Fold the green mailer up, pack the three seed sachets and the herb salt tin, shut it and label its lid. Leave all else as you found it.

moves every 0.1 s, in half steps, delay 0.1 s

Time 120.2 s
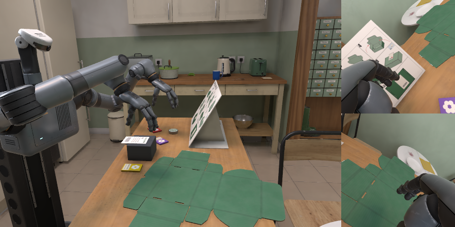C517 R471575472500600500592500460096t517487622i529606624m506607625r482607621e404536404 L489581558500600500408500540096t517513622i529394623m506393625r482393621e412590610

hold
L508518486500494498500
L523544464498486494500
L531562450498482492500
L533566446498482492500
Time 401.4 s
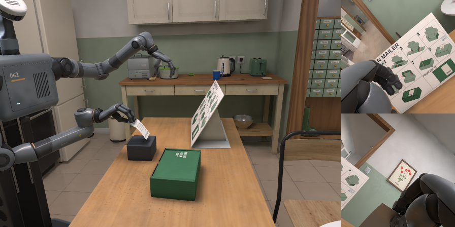C517 R460582505584553488552415493000t517539622i524551624m506552624r487549620e339600456 L494547590500600500401500510056t517490623i527417624m506417624r484417621e393543622

B545500500
B532500500
B516500500
hold
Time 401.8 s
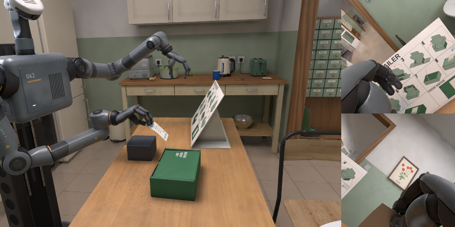C517 R478583499584553488553415492000t517539622i524551624m506552624r487549620e357600449 L512547583499600500401499511056t517490623i527417624m506417624r484417621e412543615

hold
hold
hold
hold
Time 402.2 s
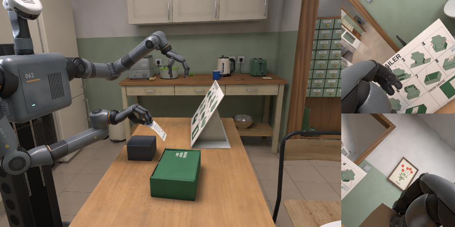C517 R476582499584552488552415493000t517539622i524551624m506552624r487549620e358600449 L510546584500600500401500510056t517490623i527417624m506417624r484417621e413543614

hold
hold
R516492464500502506500e521496471 L499512458501514502500t500498500i500501500m500501500r500501500
R539488427503502514500e544490436 L502528416503530501500t500493500i499507500m500506500r501507500
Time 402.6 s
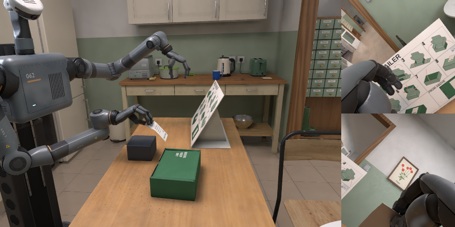C517 R477582499584553488553415492000t517539622i524551624m506552624r487549620e358600449 L510547583500600500401500512056t517490623i527417624m506417624r484417621e413543614

R551488410504502516500e557480419 L507536395503536503500t500488500i499512500m500512500r501512500
R551488410504504516500e558472416 L505534395503534503500t500489500i499512500m500512500r501511500
R548484411502504516500e556464417 L502532399503534501500t500491499i500505500m500502500r500505500
R545484415502504516500e539470440 L501534401501536502500t500501500m500501500r500501500
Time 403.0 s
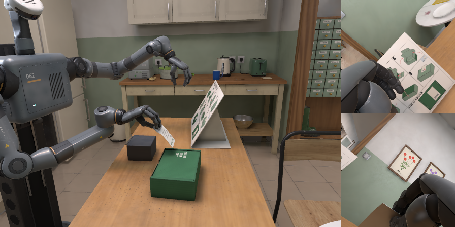C517 R488580479577563488562422489000t517539622i524551624m506552624r487549620e369596433 L511554561498600503407497536034t517479623i526428624m506428624r485428621e418542612

R546484414502504516500e523480470 L503534400501536504500t500499500i500501500m500502500r500502500
R548488413502502516500 L504534398501534504500t501488498i499508499m500506499r500502500
R548488413504502516500m500495498 L504534398501534502500t500499500i500502500m500501500
R547492416503504514500 L502534399501536502500t500493499i500504500m500502500
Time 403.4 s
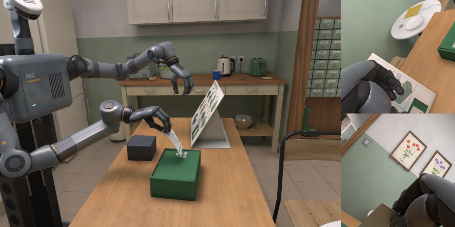C517 R498577461568572487571430487000t517539622i524551624m506552624r487549620e376590424 L512562540496600506420494559025t517473623i525432624m506431624r485430621e427543606

R537512439502504510500 L503534401501536502500t499505501i500497501m500499501
R523532465500502506500 L503534401503534501500
R511526485 L503534401503534503500
L500532399501534504500i500499500
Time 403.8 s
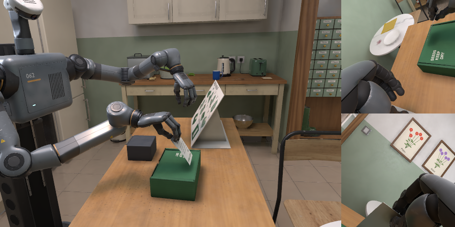C517 R505580449563577487575436484000t517539622i524551624m506551624r487549620e379587421 L513569518497600509438491578028t517475623i526431625m506430625r485430621e438547594

L500532399501534502500
L503534401501534502500
L503534401501534502500
L502534399503536501500
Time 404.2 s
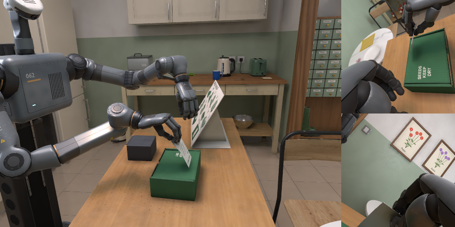C517 R505581449563576487575435484000t517539622i524551624m506551624r487549620e379587421 L513576496496599511461488591029t516476623i526430625m506430625r485430621e447551578

L502534399503536501500
L501530408501532502500
L499518442500520500500
L498506479
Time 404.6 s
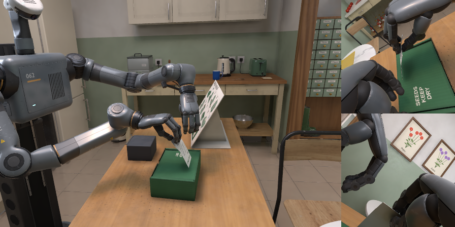C517 R505581449563576487575435484000t517539622i524551624m506551624r487549620e379587421 L514583476498599514485486598029t516476623i526430625m506430625r485430621e453550558

R499500503
hold
hold
hold
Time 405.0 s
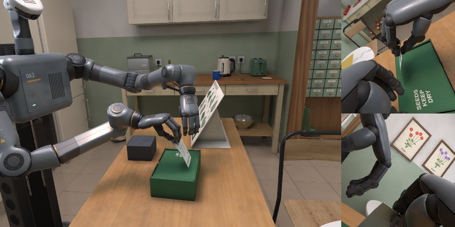C517 R505581449563576487575435485000t517539622i524551624m506551624r487549620e379587421 L514583475499599513486486598029t516476623i526430625m506430625r485430621e454550556

L502500499
hold
hold
hold
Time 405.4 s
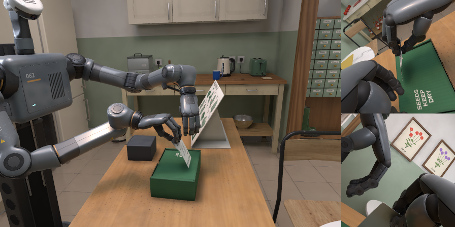C517 R505581449563576487575435484000t517539622i524551624m506551624r487549620e379587421 L514583475499599513486486598029t516476623i526430625m506430625r485430621e454550556

hold
R500512500
R498526501
R494530502e490506497
R491528504
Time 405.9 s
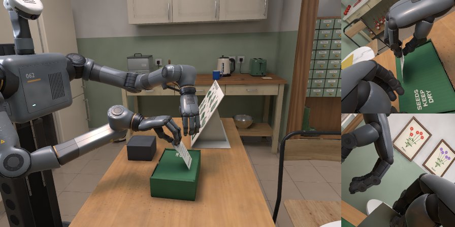C517 R505584449563576487575435484000t517539622i524551624m506551624r487549620e378588421 L514583475499599513486486598029t516476623i526430625m506430625r485430621e454550556

R487528501i500494498m500496497
R484526504 L500500496
R482526505 L494512479
R482526505 L488526457
